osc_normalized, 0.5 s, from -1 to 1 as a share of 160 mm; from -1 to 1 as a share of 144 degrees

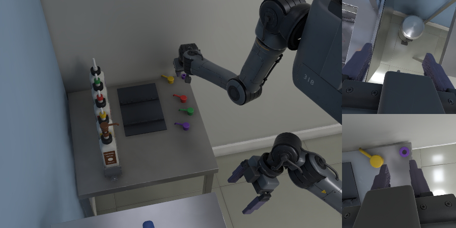R 24 -709 834, -15 -35 -92, -94 35 2, 38. L 350 -3 1124, 47 -15 -87, -30 -96 0, 94. Base. Camera 864 371 2243, -36 -51 -78, -81 58 0

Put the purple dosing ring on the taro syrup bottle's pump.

[-0.093, -0.006, -0.088, -0.004, -0.006, -0.011, 0.20, 0.000, 0.000, 0.000, 0.000, 0.000, 0.000, -1.00, 0.000, 0.000, 0.000]
